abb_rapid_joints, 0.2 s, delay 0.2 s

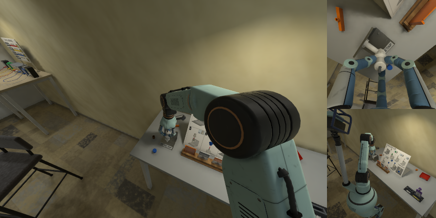R joints -28 30 86 -4 56 -142, 475 259 115, 0 1 -100, -99 14 0, 22, tips 0 -22 146, 15 8 146, -16 10 146. Torso joints 267. Base. Camera 57 223 666, 76 11 -65, 15 -99 0
MoveAbsJ [-28.1,29.8,86.5,-4.1,56.4,-141.9], vmax, fine, tool0;
g_MoveTo 22.0;
Set_thumb [0.0,-21.9,146.5];
Set_index [14.7,7.7,146.2];
Set_middle [-15.7,10.0,146.3];
Set_torso [267.1];
Set_base [0.0,0.0,0.0];

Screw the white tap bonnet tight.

MoveAbsJ [-28.1,29.8,86.6,-4.1,56.3,-92.5], vmax, fine, tool0;
g_MoveTo 6.1;
Set_thumb [0.0,-10.5,141.2];
Set_index [0.3,0.8,138.2];
Set_middle [-1.7,0.1,138.4];
Set_base [0.1,-0.2,0.0];
